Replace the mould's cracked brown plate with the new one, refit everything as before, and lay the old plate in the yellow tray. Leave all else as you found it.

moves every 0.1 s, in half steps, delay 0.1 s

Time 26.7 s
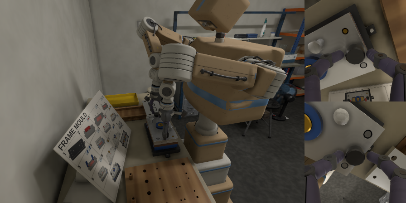C528 R505628447500600500441500580036t500474645i500527647e494518484 L515628403500600500469500405036t500526645i500474646e516531357

R502498500500620500500t500499500e492514509 L504498501500618500500
R502498500500622500500 L502498500500620500500
R504498501500618500500 L502498500500620500500e504482511
R502498500500618500500 L502498500500620500500
R502496500502618502500 L502496500500618500500
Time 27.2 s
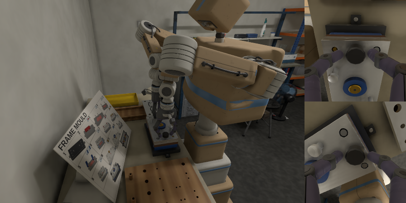C528 R506628448500600500544500590038t500472646i500527647e492522486 L515628403500600500401500485039t500528646i500473647e517527359

R502498500502620500500e495512503 L502496500500618500500
R502498500500622500500 L502498500500622500500
R502498500500620500500 L502498498500622500500e504484509
R504498501500620500500 L502496500502620500500
R502498500500622502500 L502498500500620500500
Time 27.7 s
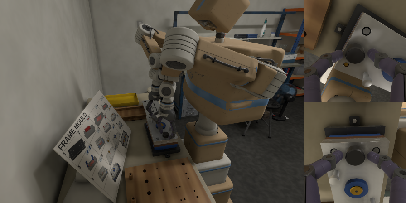C528 R506628448500600500600500502038t500472646i500527647e490526488 L515628403500600500441500581039t500528646i500473647e518523361

R502498500500618500500e495512505 L502498500500618500500e506486511
R502496500500618500500 L502498500500618500500
R502496500500618500500 L504498501500618500500
R502498500500620500500 L502496498500620500500
R502498500500620500500e495512503 L502496500500620498500e506484509
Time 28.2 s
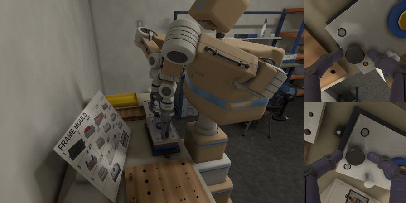C528 R506628448500600500548500412038t500472646i500527647e488530490 L515628403500600500544500590039t500528646i500473647e519519364

R502498500500622500500t500504500i500495500 L502498500500622498500t500494500i500506500
R502498500500622500500 L502498500502622500500
R502498500500612500500t500504500i500495500 L502498498502612500500t500494500e508486512
R504498499502572500500t500504500i500495500 L502498500500572500500t500494500i500501500
Rt500504500i500495500 Lt500492497i500512496
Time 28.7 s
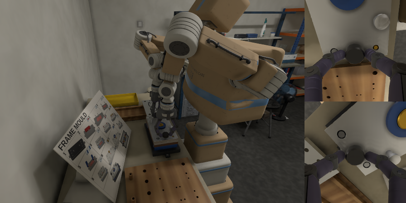C528 R505628448500600500448500415030t500476646i500523647e487534491 L515628403500600500600500507029t500523647i500477647e521515368

Rt500499500i500499500 Lt500477489i500535483
Rt500515494i500476490 Lt500464479i500551465
R502498500500492500500t500530485i500457474 L502496500500492500500t500461475i500555459
R502498500500452500500t500540476i500446459 L502494500500452500500t500461475
R502496500500408500500e502486498 L502494500500408500500
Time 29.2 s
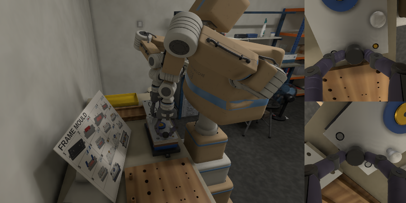C528 R506628447500600501449501414025t500479645i500521646e487534490 L515628403500600500600500508024t500519645i500479646e521514369

R502496500498384500500 L500494500500384502500t500462476
R502496500500378500500 L502494500500378502500
R502494500500380500500e505482497 L502494498500380500500
R502494500500378500500 L502494498500378500500
R502496500500378500500 L502494498500378500500
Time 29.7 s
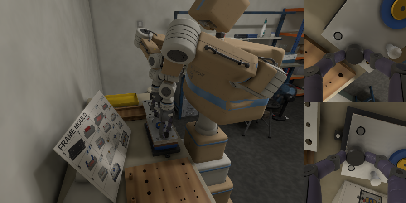C528 R506628448500600500549500413024t500480644i500520646e488531489 L515628403500600500543500590024t500520645i500479646e519518365

R502494500500380500500e505482495 L502494498500380500500e498510489
R502494500500378500500 L502494498500378500500
R502496500500380500500 L504494499498380500500
R502496500500382500500 L504494499498382500500
R504494501500380500500e508482493 L504494499500380500500
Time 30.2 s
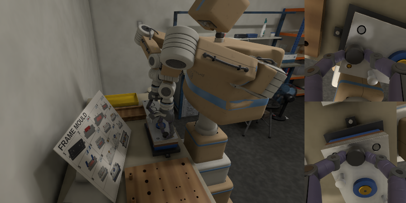C528 R505628448500600500600500503024t500480644i500521646e489527488 L515628403500600500440500580024t500520645i500479646e518522362

R504494501500378502500 L504494499500378502500
R504496501500378500500 L506494499500378500500e499510496
R504494501500378500500 L506494501500378500500
R504494501500380500500e507484495 L506494501500380500500
R504496501500378500500 L506494501500380500500
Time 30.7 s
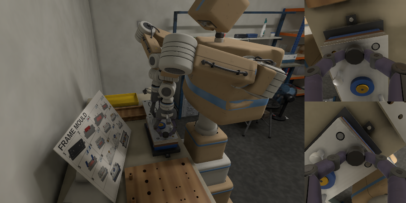C528 R505628447500600500543500590024t500480644i500520646e491523486 L515628403500600500402500482024t500520645i500479646e517526359

R504494501500380500500 L506494501500380500500
R504494501500380500500e510484492 L506494501500380500500
R502494502500378500500 L503494503500378500500
R502494502500380500500 L503494503500382500500e497512493
R502494502500380500500 L503494503500382500500
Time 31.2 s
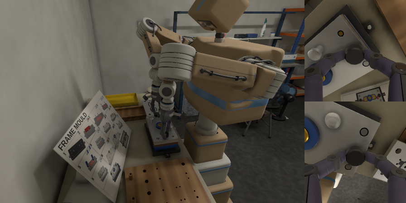C528 R506628447500600500439500579024t500480644i500520646e494519484 L515628402500600500471500404024t500519645i500479646e516530357

R502496502500380500500e509484494 L503494503500380500500
R502496502500380500500t500530485i500456473 L503494503500378500500t500470484i500545473
R502494502500382500500t500511496i500483494 L503494503500382500500t500489496i500518494e499508494
R502494502500396498500t500499500i500501500 L502494502500396500500t500501500i500499500
R502496500500476500500t500497500i500503500 L502496502500476500500t500503500i500497500
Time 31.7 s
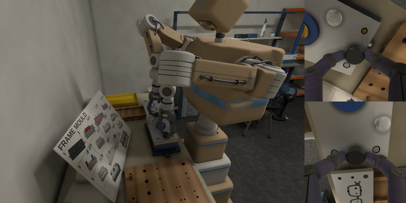C528 R506628447500600500402500483026t500479645i500521646e496515482 L515628402500600500571500429025t500520645i500478646e516534356

R502496500500566500500t500496500i500503500 L502496502500566500500t500504500i500495500
R502498500500610500500e490510508 L502496500500610500500t500505500i500495500
R502498500500620500500 L502498500500620500500t500505500
R502498500500620502500t500501500i500502500 L502498500500620500500i500499500e503482507
R502498500500622502500t500499500 L502498500500622500500t500501500
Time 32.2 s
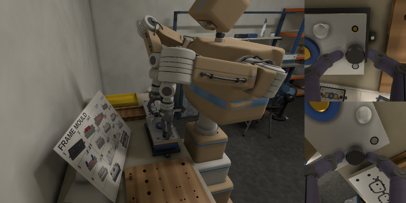C528 R506627447500600500412500547033t500475645i500525646e495517483 L515628403500600500513500401038t500527646i500472647e516533356

R502498500500622500500t500498501i500502500 L502496500500622500500
R502498500500622500500e492512509 L502498500500622500500
R502498500500620500500t500498501i500501500 L502498500500620500500
R502496502500620502500 L502496498500620500500e505482507
R502496500500622502500 L504496501500622500500
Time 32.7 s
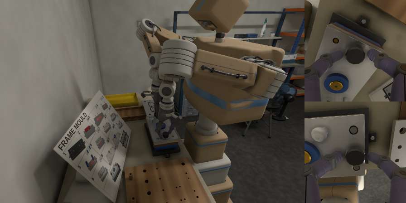C528 R505628447500600500502500600037t500473646i500527646e493520485 L515627403500600500417500444038t500528646i500473647e517529358

R504498501500620500500 L504498501500620500500
R502498500500618500500e492514507 L502498500500618500500e503484507
R502498500500622500500 L500498500500622500500
R502498500500620500500 L502496500500620500500
R502498500500620500500 L502498500500620500500
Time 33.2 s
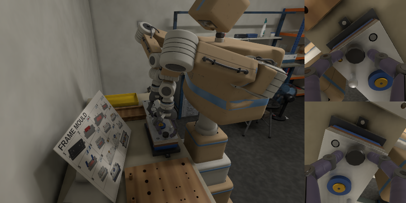C528 R505627448500600500585500553038t500473646i500527646e490524487 L515627403500600500408500538038t500528646i500473647e518524360

R502498500500618500500e495510503 L502498500502618500500e507484508
R502498500500622500500 L502498498500622500500
R504496501500622500500 L504496499500622500500
R504496501500618500500 L504496501500618500500
R502498500500622500500 L502498500500622500500e504488509
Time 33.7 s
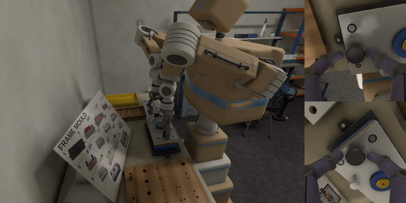C528 R506627448500600500580500440038t500472646i500527646e489528489 L515627403500600500503500600038t500528646i500473647e519520363

R502498498500618500500 L500498500500618500500
R502498500500618500500e498510502 L502498500500618498500e506484511
R502498500500622500500t500505500i500495500 L502496500500622500500t500496500i500505500
R502498500500622500500 L502496500502620500500
R502498500500612500500t500505500 L502498500500612500500t500496500i500505500
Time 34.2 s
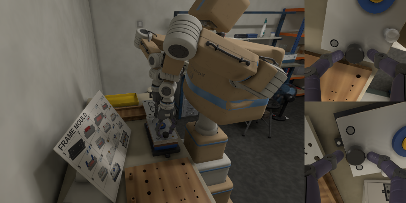C528 R506628448500600500484500401034t500475646i500525646e488531490 L515627403500600500590500544035t500526646i500475647e520516366

R502498500500572500500t500505500i500495500 L502498500500574500500t500496500i500505500
R502498500500528500500t500507498i500490497 L502498500500528500500t500496501i500501500
Rt500522491i500467485 Lt500499501
Rt500535480i500451467 Lt500486495i500523491
R502496498500490500500t500539475i500447460 L502498500500492500500t500471485i500544475
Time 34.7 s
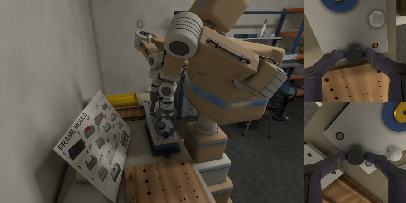C528 R505628448500600500444500417025t500479646i500521646e487534491 L515627403500600500600500502029t500522647i500477647e521515368

R502496498500450500500t500539475i500447460e503488495 L502498500500450500500t500461475i500555459e499504496
R502494498500408500500t500539476 L502496500500406500500i500553460
R502494498500384500500 L502496500500384500500t500461475i500554459
R502494498500378500500 L502496498500380500500t500462476
R504494499500380500500e505482495 L502496498500380500500e495512487
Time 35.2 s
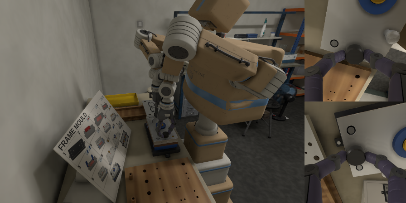C528 R505628448500600500507500400024t500480645i500521646e488532490 L515628403500600500578500563024t500520645i500479646e520517366

R504494499500378500500 L502496498500378500500
R504494499500378500500 L502496498500378502500
R504494501500378500500e507482495 L504496499500378502500
R504494501500378500500 L504496499500378500500
R504494501500382500500 L504496499500382500500e496512489
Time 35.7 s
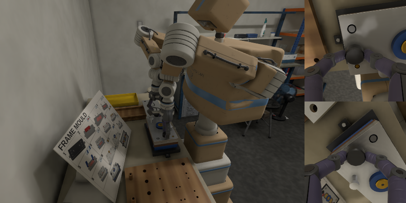C528 R505628447500600500592500461024t500480645i500521646e489528489 L515628403500600500478500598024t500520645i500479646e519520363

R504494501500380500500 L504496499500380500500
R504494501500378502500 L504496499500378500500
R503494503500378502500e507482495 L504496499500378500500
R503494503500378500500 L504496501500380500500
R503494503502378500500 L506496501500380500500e497512493
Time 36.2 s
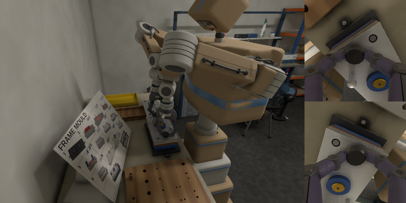C528 R505628447500600500576500565024t500480645i500521646e491524487 L515627403500600500403500524024t500520645i500479646e518525360

R502496502500380500500 L504496501500380500500
R502498502500380500500e508484493 L504496501500378500500
R502496502500382500500 L504496501500380500500
R502494502500380500500 L504494501500382500500
R502494500500386500500 L503494503500388500500
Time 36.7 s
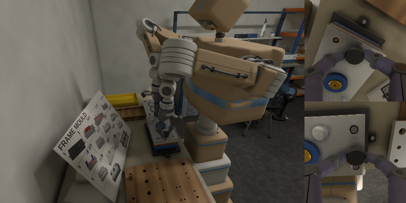C528 R506627448500600500477500597024t500480645i500521646e493520485 L515627402500600500434500425024t500519645i500479646e517528358

R502496500500428500500 L502496500500428500500e500504498
R502498500500472500500 L502498500500470500500
hold
hold
R502498500t500530484i500456473 L502498500t500470484i500545473
R502500500500500500500t500511496i500483494 L502500500t500489496i500518494
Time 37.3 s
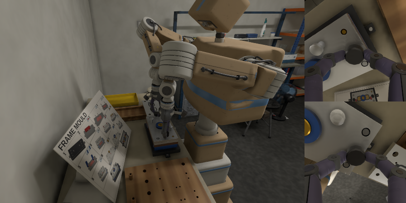C528 R506627448500600500438500579024t500480645i500521646e494518485 L515627403500600500472500404024t500519645i500479646e517529357

Rt500499500i500501500 Lt500501500i500499500
Rt500497500i500503500 Lt500503500i500497500
R502496500t500496500i500505500 Lt500504500i500495500
R502494500t500492500i500508500 L502494502t500517500i500483500
R502482500t500491500 L502480500t500530500i500472500
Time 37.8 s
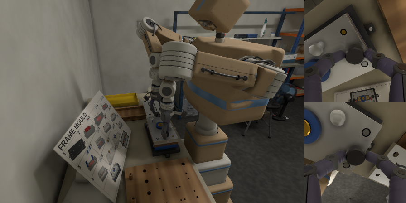C528 R506627448500600500438500579030t500477645i500524646e494519485 L515627402500600500471500404030t500523645i500476646e516530357

R502468500t500494501 L502468502500502500500t500537501i500465500
R502454500e513464515 L502466509500512500500t500538500i500462499
R503448505500506500500e517460518 L498472518500524500500t500525500i500473499
R501462513500522500500 L494484536500546500500
R497480522500540500500 L491494549500568500500
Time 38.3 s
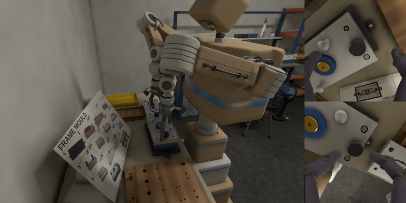C528 R506619448500600500440500580046t500468646i500531646e496512488 L515621404500600500463500407124t500572646i500431647e518525358

R495494532500558500500 L489500559500580500500
R494498538500572500500 L489500563500584500500
R495498542500580500500 L489500561500582502500
R495498544500582500500e493502541 L491498553500574502500e508490557
R495498542502584500500 L494498540502556500500e508490541
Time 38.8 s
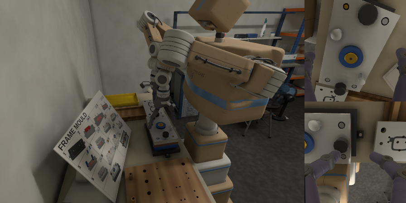C528 R504617456500600500489500599046t500469646i500531646e494511497 L511621419500600499412500452126t500575646i500426646e517524373

R495498542502582500500 L497498522502534500500
R494498540502582500500 L500498508502516500500
R494498540500582500500 L502498502
R494500540500582500500
R496500540500580500500e504502540
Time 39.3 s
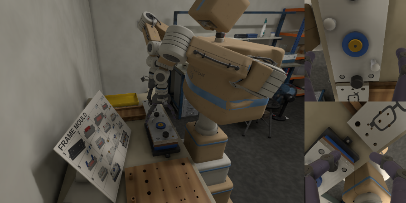C528 R502617467500600500561500579046t500469646i500531646e494512509 L510621425500600500402500480126t500575646i500426646e519523379

R496498538502576500500
R497496534502568500500
R497498524500552500500
R499498516500534500500
R501498506502516500500
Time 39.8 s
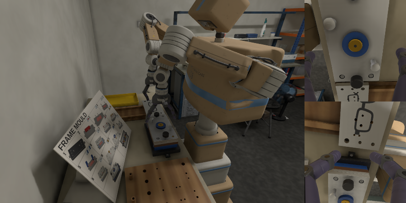C528 R500617477500600500596500527046t500469646i500531646e495513519 L510621425500600500402500479126t500575646i500426646e519523379

hold
hold
hold
hold
hold
Rt500498501i500502501
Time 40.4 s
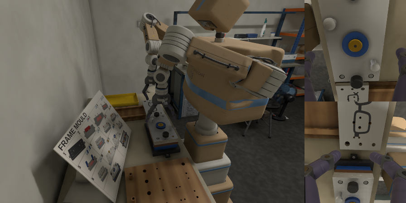C528 R500617478500600500598500520046t500469646i500531646e495513520 L510621425500600500402500479126t500575646i500426646e518523379

Rt500488503i500512503
Rt500476503i500528503
Rt500465500i500537500
Rt500468497i500532497
hold
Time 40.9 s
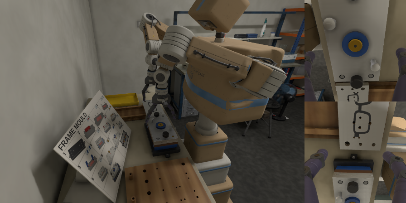C528 R500617478500600500598500520104t500440649i500561649e495513519 L510621425500600500402500479126t500575646i500426646e519523379

hold
Rt500497499
hold
Ri500501500
L502504498
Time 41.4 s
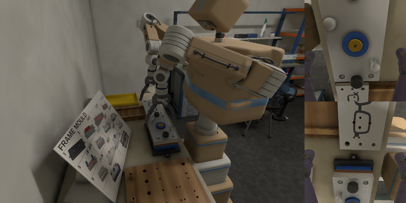C528 R500617478500600500598500520126t500425646i500573646e495513519 L510621425500600500402500479126t500575646i500426646e519523379

L502520498
L502536498
L503548497e487546503
L503550497t500489500i500511500e485556501
L503538497t500488500i500513500
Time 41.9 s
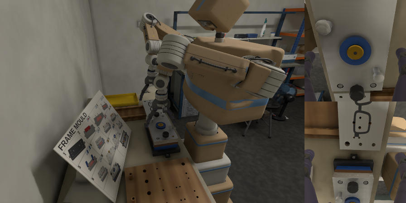C528 R500617478500600500598500520126t500425646i500574646e495513519 L510630425500600500402500479126t500575646i500426646e517529380

L504524499500502502500t500489499i500512500
L502510498t500492501i500507502
L502502498500500500500t500478505i500537504
L502500498t500459503i500564495
Lt500451500i500576487
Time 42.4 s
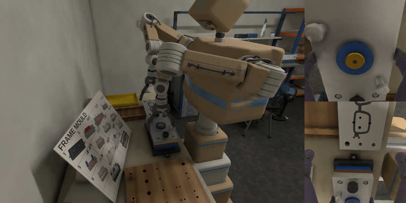C528 R500617478500600500598500520126t500425646i500574646e495513519 L510634425500600500402500480114t500565647i500435647e516534380

L502504498t500450498i500575484
Lt500448496
hold
Lt500449496
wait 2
L504500499
L504496499
L504492499
L504488499
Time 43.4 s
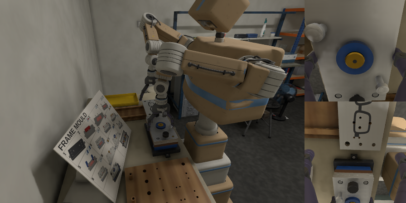C528 R500617478500600500598500520126t500425646i500574646e495513519 L510634425500600500402500480112t500564647i500435647e516534380

L504484499
L502480498
L502478498
L502478498
hold
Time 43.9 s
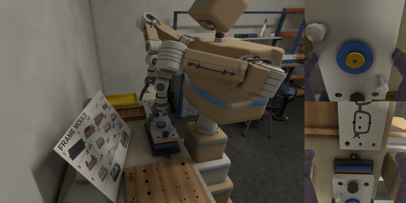C528 R500617478500600500598500520126t500425646i500574646e495513519 L510632425500600500402500480112t500565647i500435647e516533380

hold
hold
hold
hold
hold
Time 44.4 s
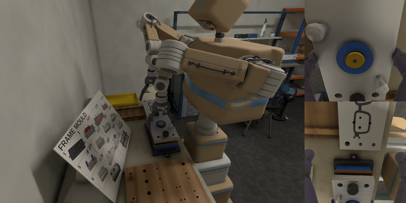C528 R500617478500600500598500520126t500425646i500574646e495513519 L510631425500600500402500480112t500565647i500435647e516532380

hold
hold
Rt500510500i500490500 L502480498
Rt500513500i500487500 L502470498
Rt500512500i500488500 L502446498
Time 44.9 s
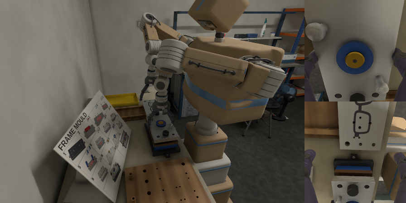C528 R500617478500600500598500520126t500427646i500572647e495513519 L510631425500600500402500480112t500565647i500435647e516532380

Rt500509500i500489500 L502434498
Rt500507500i500488500 L502436492
Ri500488500 L506446483
Rt500505500i500489500 L506460460
Rt500506500i500488495 L511478439
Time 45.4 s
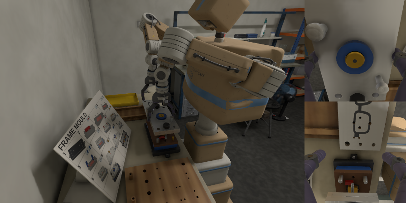C528 R500617478500600500598500520090t500444646i500551647e495513519 L511617423500600500402500480112t500564647i500435647e518523376

Rt500507500i500488491 L515490413
Rt500508500i500487486 L516492397e511492410
Rt500509498i500489488 L518492389e519492402
Rt500509494i500496493 L517492391e527492402
Rt500508492i500497497 L518492389e536494399
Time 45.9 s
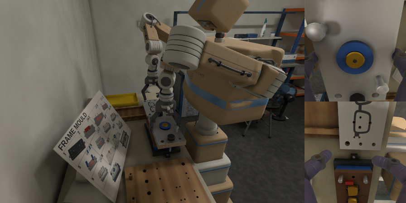C528 R500617478500600500598500520063t500454646i500533634e495513520 L513617401500600500402500480112t500565647i500435647e520521354

Rt500509489 L518490389e544498399
Rt500512492i500497499 L517490391e553496405
Rt500517497i500484493 L517492391e560500409
R504500489t500499500i500500499 L516492397e563506415
R508506473t500497496 L516494405e563510428
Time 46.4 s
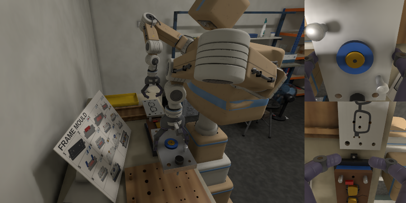C528 R500617477500600500598500520033t500474635i500524628e495513520 L518617369500600501402500480112t500564647i500435647e532521327

R513514448t500495495i500508503 L512508425e546518448
R518520424t500500496 L509526449e526526467
R522526407 L503536474e500532490
R524530397 L502538490e490528500
R525530393 L502532500e487524503
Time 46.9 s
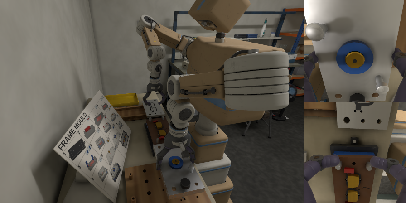C528 R504623459500600501598500520044t500469630i500530631e492516501 L520625354500600500402500480112t500565647i500435647e542527314

R527528395 L501522504e489518504
R523524411 L501506504e492508507
R518524426 Le497502503
R512522455
R506520481
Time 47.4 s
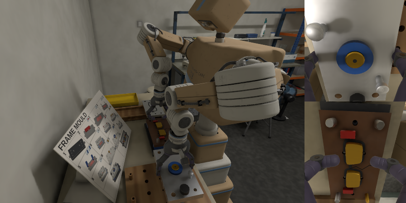C528 R509630435500600501598499520044t500469630i500530631e495525475 L520630354500600500402500480112t500565647i500435647e540531314

R503512497
hold
R501498504
hold
R502498502
hold
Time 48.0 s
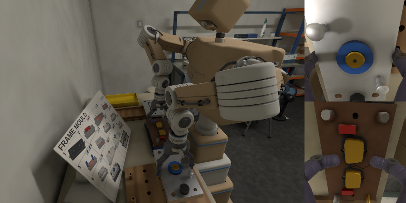C528 R509633433500600501598500520044t500469630i500530631e495527473 L520630354500600500402500480112t500565647i500435647e540531314

R502502502
R502510502
R502518502
R502524502
R501522504t500507500i500495500
R502516502
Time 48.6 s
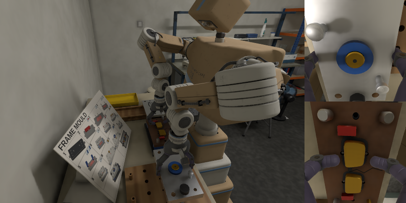C528 R509637433500600501598500520044t500469630i500530631e495531472 L520630354500600500402500480112t500565647i500435647e540531314

R502508502i500495500
Rt500503500i500495500
Rt500497500i500495500
R502500502i500495500
Rt500502498i500494497
